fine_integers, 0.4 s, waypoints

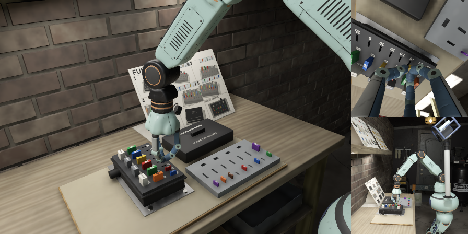R 443 277 96, 0 7 -100, -100 -5 0, 0, tips 0 -10 145, 6 5 144, -4 5 144. Base. Camera -175 546 555, 80 -41 -44, -48 -87 -6
44274,27713,9641,-22394,21297,785,0,0,-1021,14510,566,464,14379,-425,471,14425,0,0,0

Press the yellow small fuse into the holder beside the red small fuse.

44217,27703,8164,-22384,21299,785,3100,0,1709,12590,-2248,-1363,11612,2453,-1446,11534,-2,-8,0
